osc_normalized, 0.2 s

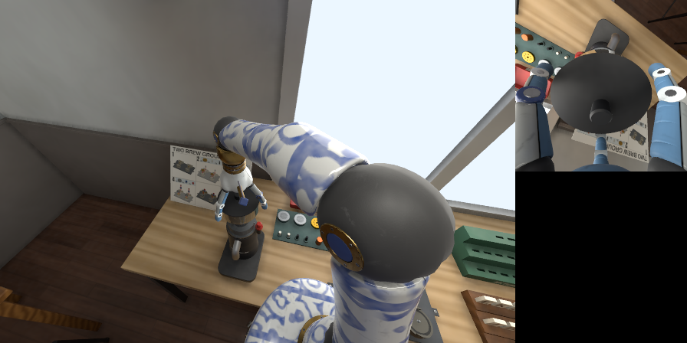R 348 309 353, 0 0 -100, 0 100 0, 142, tips 0 -82 147, 71 41 147, -71 41 147. Base. Camera 19 170 845, 68 16 -71, 23 -97 0

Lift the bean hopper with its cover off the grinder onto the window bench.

[0.000, 0.000, 0.000, 0.000, 0.000, 0.000, -0.87, 0.000, 0.047, 0.001, -0.042, -0.025, 0.001, 0.042, -0.025, 0.001, 0.000, 0.000, 0.000]
